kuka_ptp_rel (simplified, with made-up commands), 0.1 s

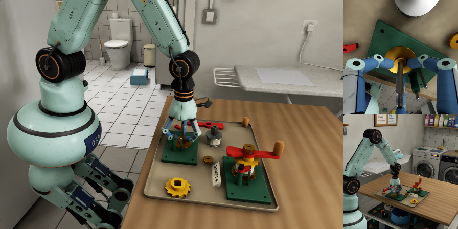R joints 12 19 117 4 33 78, 396 -85 35, 1 0 -100, -5 -100 0, 30, tips 0 -23 132, 20 11 133, -20 11 133. Torso joints 221. Base. Camera 437 -735 479, -10 87 -48, 99 13 2

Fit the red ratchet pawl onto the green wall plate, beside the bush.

PTP_REL {A1 -0.08, A2 -2.28, A3 -0.50, A4 -0.25, A5 2.74, A6 -0.14}
GRIP(29.2)
SET_index({index_x -1.1, index_y 0.0, index_z -0.5})
SET_middle({middle_x 1.3, middle_y -0.5, middle_z -0.5})
